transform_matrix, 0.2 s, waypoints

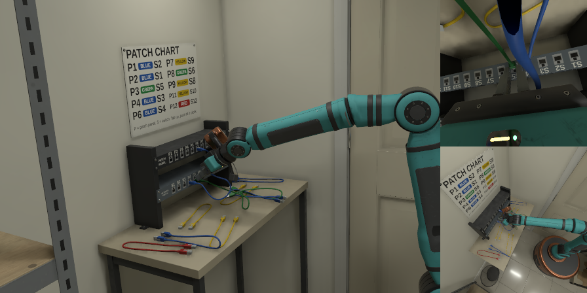R 846 202 126, 78 5 -62, -7 100 -1, 13. Camera -175 1374 599, 60 -76 -23, -79 -61 -6
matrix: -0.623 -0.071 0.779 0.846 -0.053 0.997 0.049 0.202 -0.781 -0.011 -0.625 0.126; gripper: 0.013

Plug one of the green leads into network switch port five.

matrix: -0.621 -0.072 0.781 0.855 -0.052 0.997 0.050 0.204 -0.782 -0.009 -0.623 0.126; gripper: 0.000
